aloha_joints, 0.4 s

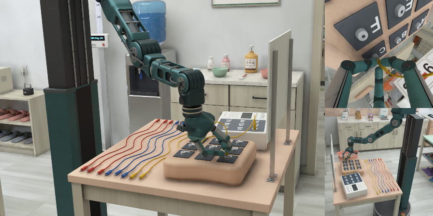R joints 35 43 41 1 -83 -72, 586 -235 101, 54 39 -75, 59 46 66, 11, tips 0 -13 150, 12 7 150, -12 7 150. Torso joints 794. Base. Camera 912 -1449 552, -39 89 -24, 92 39 -4
[0.604, 0.748, 0.719, 0.020, -1.442, -1.249, 0.07, 0.000, -0.013, 0.150, 0.012, 0.007, 0.150, -0.012, 0.007, 0.150, 0.794, 0.000, 0.000, 0.000]

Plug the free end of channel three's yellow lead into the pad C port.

[0.581, 0.776, 0.722, 0.019, -1.492, -1.213, 0.11, 0.000, -0.016, 0.152, 0.015, 0.009, 0.152, -0.014, 0.008, 0.152, 0.794, 0.000, 0.000, 0.000]
